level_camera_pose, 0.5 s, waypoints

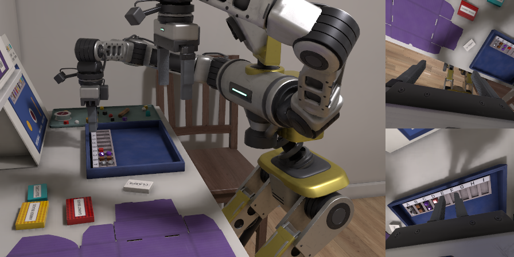R -267 389 1128, 0 100 0, -13 0 99, 22. L -31 193 810, 0 100 0, -40 0 92, 110. Base. Camera 456, 1 33 95, 100 -2 0
R433597532500600500487500599022 L492548453500600500460500592110 B500500500

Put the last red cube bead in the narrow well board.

R404598575500600500523500597022
